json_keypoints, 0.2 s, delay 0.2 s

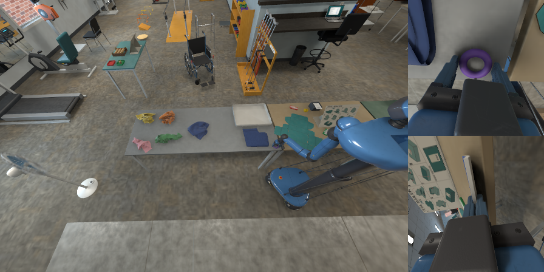R 269 -537 35, 87 0 -50, -50 0 -87, 6. L 329 353 17, 5 -1 -100, -14 -99 0, 72. Base. Camera -508 1218 1589, 54 2 -84, -1 -100 -4
{"right": {"points": [164.5, -537.5, 95.0, 275.3, -537.0, 47.0, 262.2, -537.1, 24.0]}, "left": {"points": [323.0, 354.4, 137.2, 322.9, 307.6, 17.4, 335.9, 399.0, 17.3]}, "base": [0.0, 0.0, 0.000]}

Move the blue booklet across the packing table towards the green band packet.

{"right": {"points": [165.0, -537.2, 95.4, 286.4, -536.8, 65.6, 251.3, -537.4, 5.0]}, "left": {"points": [323.5, 354.2, 136.8, 321.8, 300.4, 17.1, 336.9, 405.6, 16.8]}, "base": [-0.2, -0.1, 0.000]}
